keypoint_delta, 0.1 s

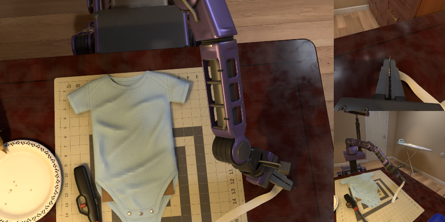R 314 970 20, 69 65 -31, -41 0 -91, 2. Camera 1736, 0 98 22, 100 0 0

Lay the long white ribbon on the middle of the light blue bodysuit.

R497481498498500496502500504
